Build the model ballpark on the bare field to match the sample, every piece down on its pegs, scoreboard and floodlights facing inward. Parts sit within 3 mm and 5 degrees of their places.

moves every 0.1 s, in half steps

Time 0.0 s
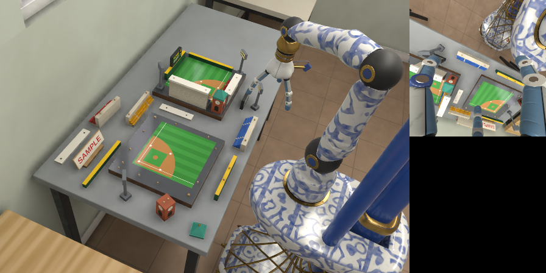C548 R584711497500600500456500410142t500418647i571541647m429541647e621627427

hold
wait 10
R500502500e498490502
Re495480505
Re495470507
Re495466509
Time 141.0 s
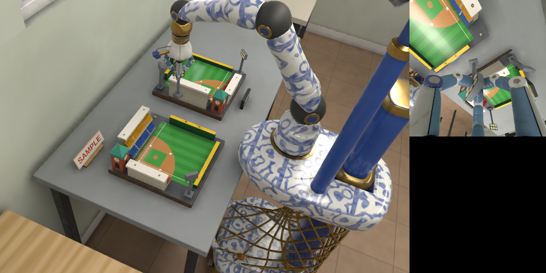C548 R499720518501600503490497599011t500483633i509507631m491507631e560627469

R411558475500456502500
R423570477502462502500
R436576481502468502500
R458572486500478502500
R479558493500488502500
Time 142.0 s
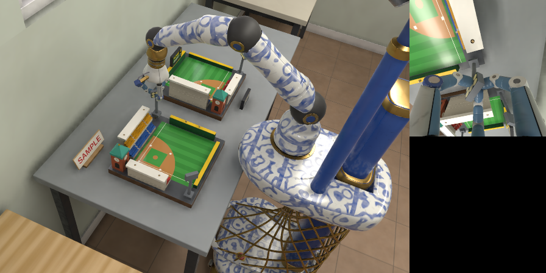C548 R482741512499600504462496592011t500483632i509506631m491506631e544641471

hold
hold
R498502502501502504500
R498504502501504508500
R498508502
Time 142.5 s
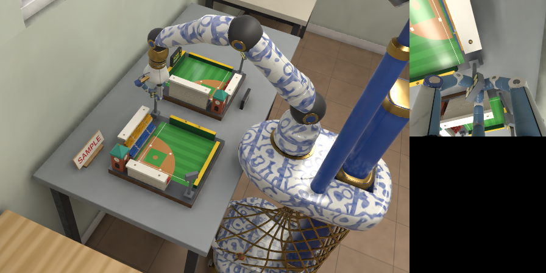C548 R481741512495600504464495593010t500483632i508507631m492507631e544640471

R500510500
R500510500
R500508500
R500506500
R500506500i499495497m502495497
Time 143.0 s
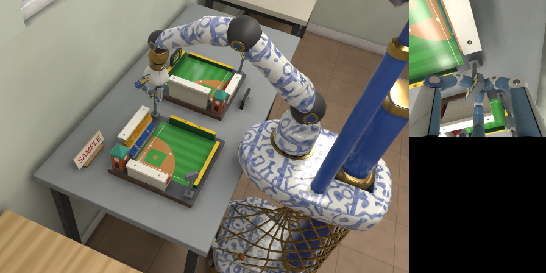C548 R481744512495600504464495593010t500483632i508507630m492507630e544641471

R500508500
R500498500
hold
hold
hold
hold
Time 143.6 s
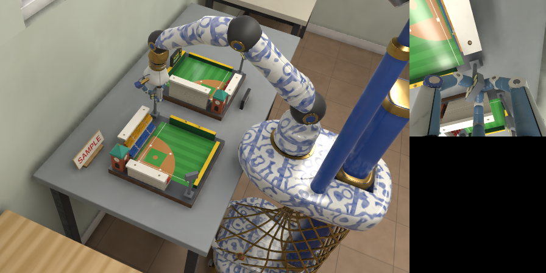C548 R481743512495600504464495593009t500483632i508507630m492507630e544641471

Rt500506497i500495499m501495499
R500498500
R500494500
R500490500
R500490500
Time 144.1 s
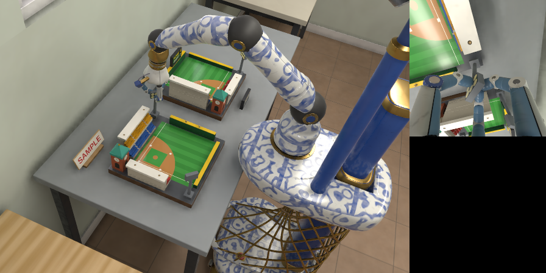C548 R481742512495600504464495593009t500483632i508507630m493507630e544640471

R500492500
hold
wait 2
R502502500
R502504500498498498500
R502506500496498497500
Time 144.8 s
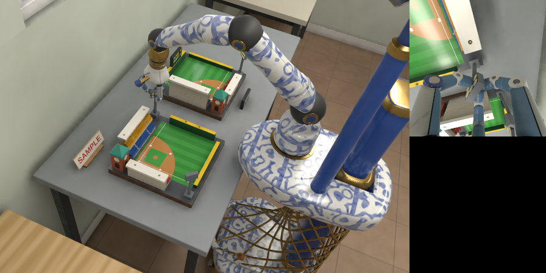C548 R481742512496600503463495593009t500483632i508507630m493507630e544640471

R500506500498500498500
R500506500
R500506500
R500506500
R500506500t500507496i501495499m500495498
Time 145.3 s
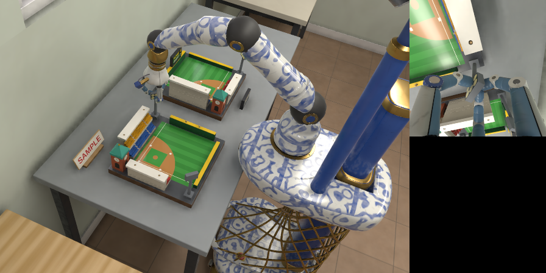C548 R481744512497600503463496593009t500483632i508507630m493507630e543641472

R500506500
R500506500
R502506500
R502508500
R500508500
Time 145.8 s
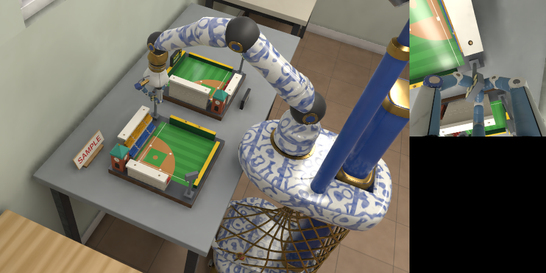C548 R481746512497600503463496593009t500483632i508507630m492507630e543642472

hold
R500500500
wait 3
Ri501495500m499495499
hold
Rt500504497i501497500m500497499
Rt500501500i500499500m500499500
R500502500t500499500i501500500m499500500
Rt500498500i502501500m498501500
Rt500498500i503501500
Rt500497500i503502500m497502500
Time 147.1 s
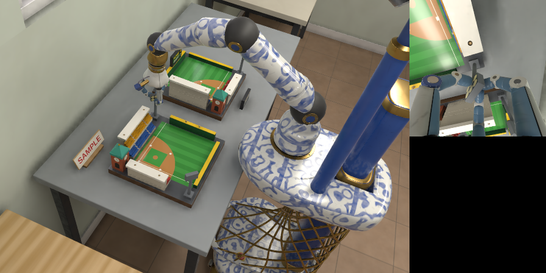C548 R481746512497600503463496593013t500481632i509508630m491508630e543642472

Rt500494500i508504501m492504501
Rt500496500i508503502m491503502
Rt500499500i507502502
Ri504501501m495501501
R502490500t500499500i504501501m496501501
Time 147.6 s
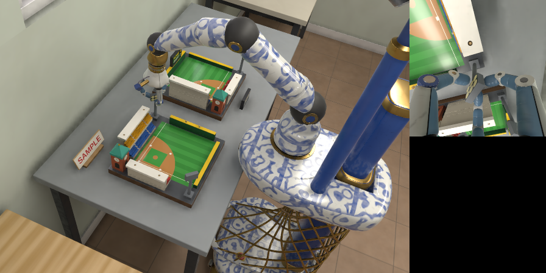C548 R481746512497600503463496593027t500476633i518511632m483511632e543642472

R502464500t500499500
R508442503500498500500
R525436510502494500500
R550444519502488500500
R580456532504480501500
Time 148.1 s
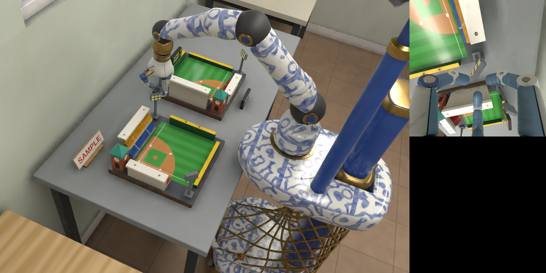C548 R485735514496600504460495592032t500476633i521512633m479512633e550635472

R601470541506474503500
R611480544506472503500
R613488545506472501500
R613496545506472501500
R613502545506472503500
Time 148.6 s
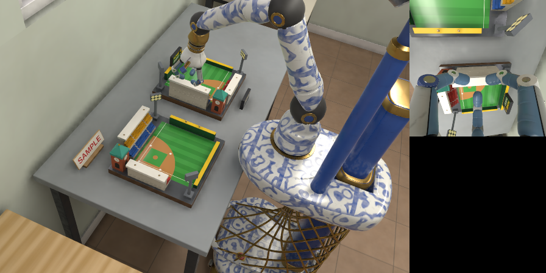C548 R514729526491599508438489578032t500476633i521512633m479512633e571622476

R612508547506472503500
R613512545506472503500
R613518545506472503500
R611522544506474503500
R609530544506474503500
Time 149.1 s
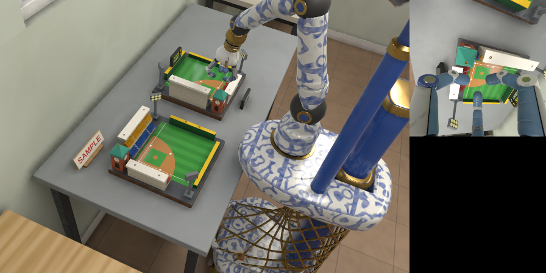C548 R544732538485598510421482559032t500476633i521512633m479512633e586617480

R607538544506474503500
R603550541503474505500
R594562538503476505500
R578578534504480503500
R559584523504484501500
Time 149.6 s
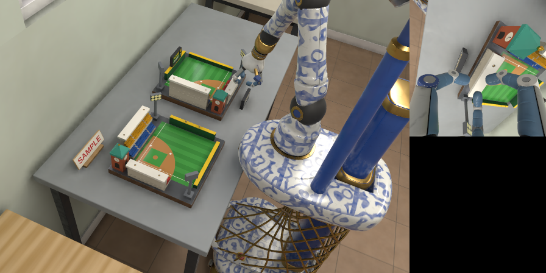C548 R567745548478597509412477542032t500476633i521512633m479512633e589620496

R533574511
R512552504
R502526500
hold
hold
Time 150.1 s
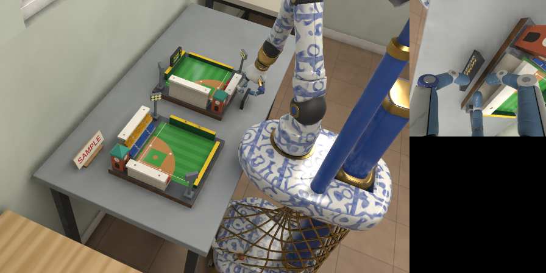C548 R573759551478597509410476537032t500476633i521512633m479512633e590626507

hold
R499508504
R503516507
R503522507500500502500e502514525
R501526506e504516527
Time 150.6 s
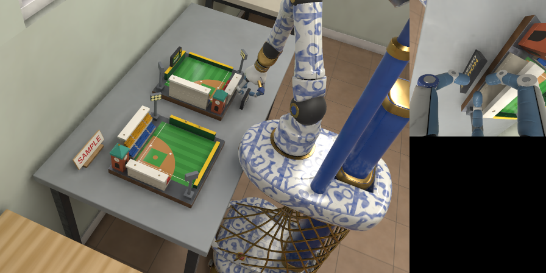C548 R574762552477597509410476537032t500476633i521512633m479512633e591627510

R501528504502500500500e508518529
R500530502
R500526498
R500522498
R500514500
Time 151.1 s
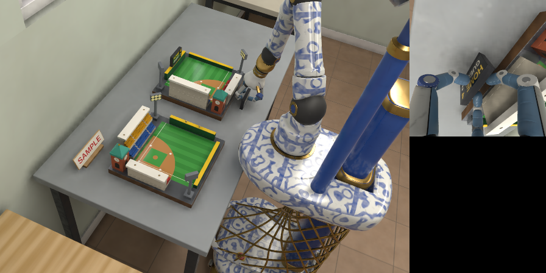C548 R574769552477597510410475537032t500476633i521512633m479512633e593632518

R500508502
R500504500
hold
hold
hold
Rt500504500i497499500m503499500
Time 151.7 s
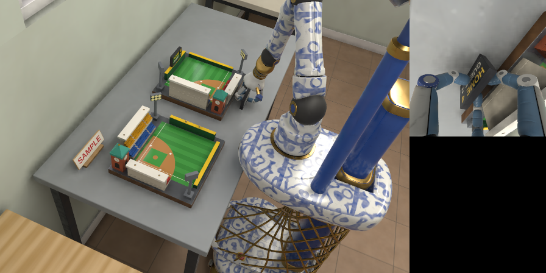C548 R574770552477597510410475537032t500476633i521512633m479512633e594633519

Rt500509500i492496500m507496500
Rt500513500i489494500m510494500
Rt500501499i499499499m501499499
Rt500499498i499499497m501499497
Rt500501496i498497495m503497495
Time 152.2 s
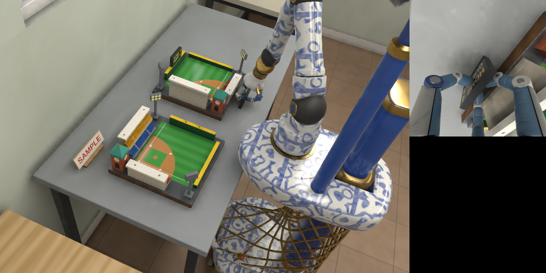C548 R574770552477597510410475537020t500481633i515510632m485510632e594633519

Rt500504497i496497496m504497496
Rt500505498i495496498m505496498
hold
Rt500505498
Rt500506497
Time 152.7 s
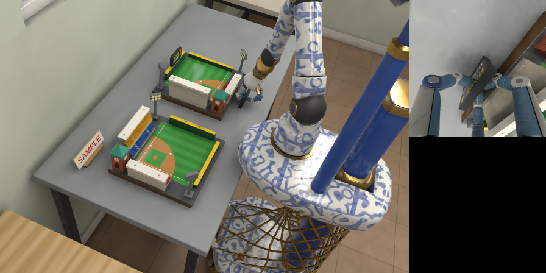C548 R574770552477597510410475537015t500482632i511508630m488508630e594633519

R500494500
R500472500i498496498
R500442500
R498410500
R496388497500502500500t500505498i497496498m503496498
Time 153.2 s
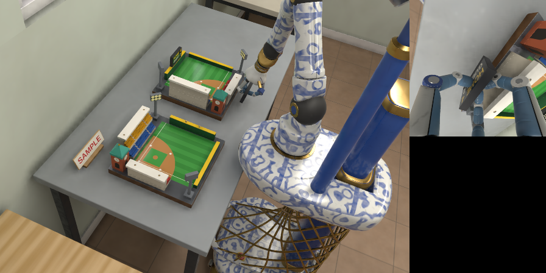C548 R574762552477597510410475537015t500482632i511508631m488508630e591626508

R489378490498508500500
R479382481496518497500
R463402464497532495500
R447424450497544493500
R434448440495552493500
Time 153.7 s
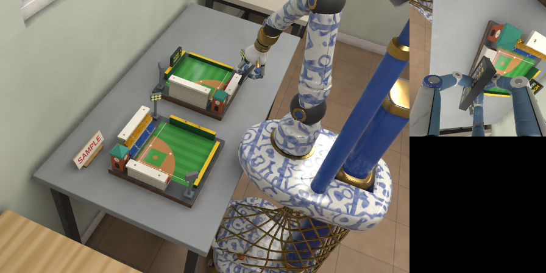C548 R567732545482597513420478555014t500482632i510508631m489508631e596615480

R427466435493558493500
R425484432493562495500
R425496430491562495500
R425508430490562497500
R425516430490562499500
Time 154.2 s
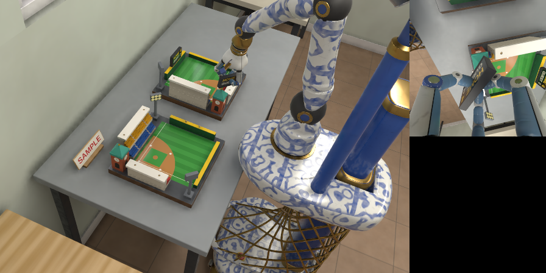C548 R548728527495599513459486590014t500482632i510508631m489508631e595614474

R427522431490562499500
R427528431490560501500
R427536431492560501500
R431544433492558501500
R436552438492554503500
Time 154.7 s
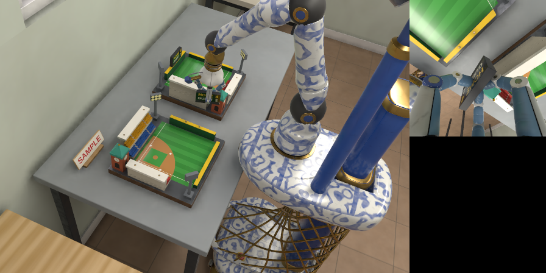C548 R529736508502600507512493599014t500482632i510508631m489508630e579618473

R441558445491548505500
R457558459493536505500
R475550476495522503500
R489530490
R496510497500504502500
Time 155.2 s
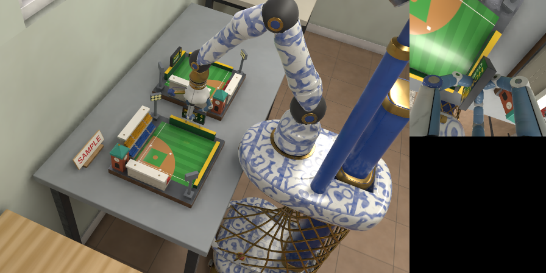C548 R519749499502600502538498592014t500482632i510508631m489508630e564624472

hold
hold
R502500502
R502504500
R502508500502500500500
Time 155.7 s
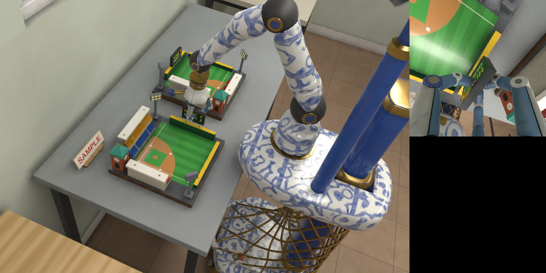C548 R519750499501600502539498592014t500482632i510508631m489508630e564624472

R500512500
R500512500
R500510500
R500508500
R500506500
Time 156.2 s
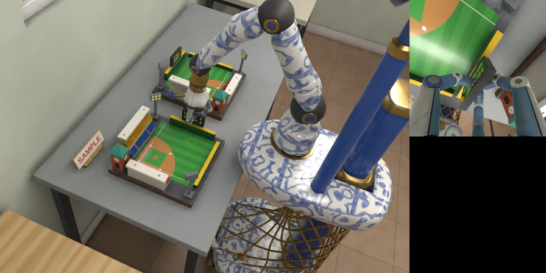C548 R519753499501600503539497592014t500482632i510508631m489508630e562626472

R500506500
R500506500
R500506500500500498500
R500506500
R500508500
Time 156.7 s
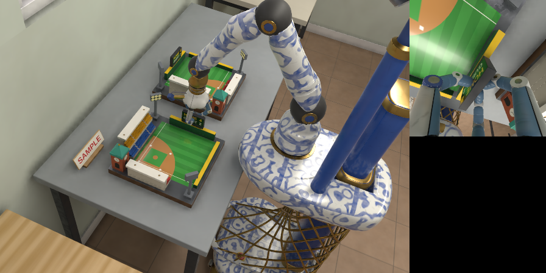C548 R519755499502600503539496592014t500482632i510508631m489508630e561627472

R502508500
hold
R500498500
hold
hold
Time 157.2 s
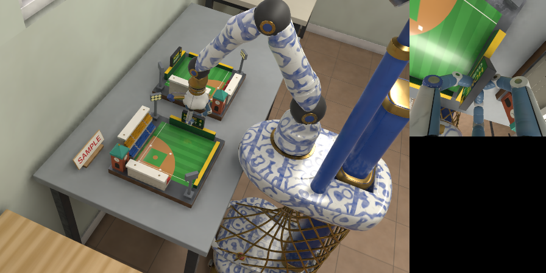C548 R519755499502600503539496592013t500482632i510508631m490508630e560627473

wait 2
R500500500
Rm502497498
R500502500t500502498i502499499m499499499
Rt500497500i507502501m493502501
Rt500494501i510504502m490503502
Rt500494501i510504502m490504502
Rm493503502
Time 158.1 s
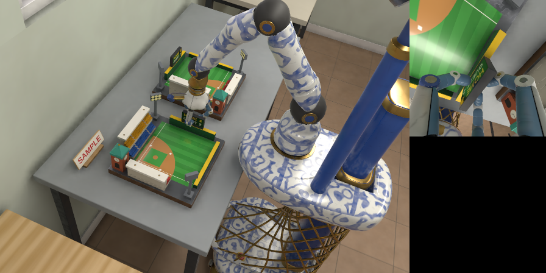C548 R519756499502600503539496592028t500477633i518511632m482511632e560627473

Ri503501501m497501501
R502490500t500499500i502501501m498501501
R502456500t500493500i506503500m494503500
R500418500t500490503i511506505m490506505
R500388500t500487509i514508512m486508512
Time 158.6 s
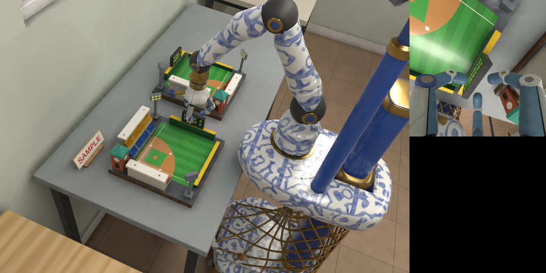C548 R519747499502600503539496592043t500470633i525515633m474515634e566623471

R500372500t500483513i516509513m484509513
R500368500498500500500t500481510i516509509m484509509
R500374500t500483505i515509503m485509503
R502396500496500501500t500486501i512507501m488507501
R502422500496502501500t500492500
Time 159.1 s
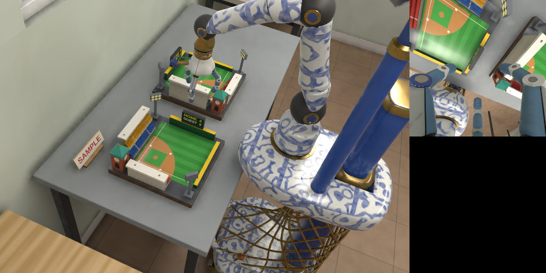C548 R520715499500600502538498592095t500445647i548528647m451528647e587615469

R502458500t500495500
R500486500498500500500t500498500m499501500
hold
hold
hold
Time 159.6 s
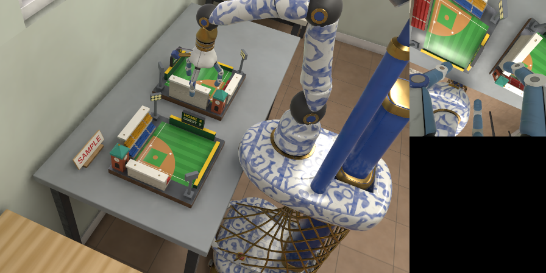C548 R520710499499600500539500592104t500440647i552530647m448530647e589615469

hold
hold
hold
hold
hold
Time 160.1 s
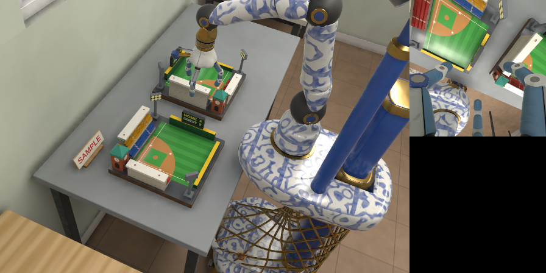C548 R520710499500600500539500592104t500440647i552530647m448530647e589615469

hold
hold
hold
hold
hold
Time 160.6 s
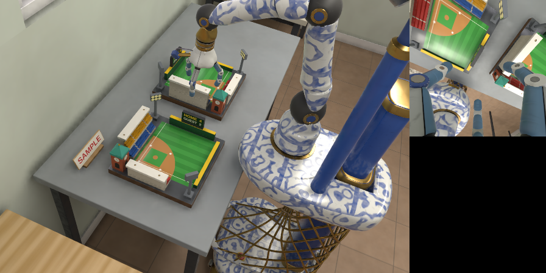C548 R520710499500600500539500592104t500440647i552530647m448530647e589615469

done
